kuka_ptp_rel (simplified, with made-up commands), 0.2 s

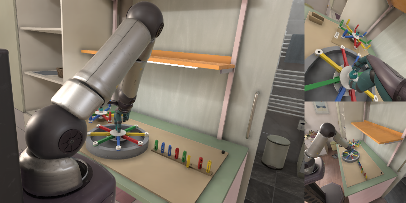R joints 11 44 35 106 28 0 -65, 550 220 94, 6 5 -100, 70 71 8, 33, tips 15 22 124, 24 70 125, 7 70 125, -10 40 66, -21 39 60. Torso joints 726. Base. Camera -179 -339 483, 86 45 -26, 48 -87 8

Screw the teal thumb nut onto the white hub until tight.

PTP_REL {A1 -9.10, A2 -3.56, A3 -7.75, A4 2.61, A5 10.43, A6 -8.21, A7 8.43}
GRIP(25.6)
SET_thumb({thumb_x 0.1, thumb_y 2.1, thumb_z 0.0})
SET_index({index_x 0.0, index_y -3.6, index_z 0.0})
SET_middle({middle_x 0.0, middle_y -3.0, middle_z 0.0})
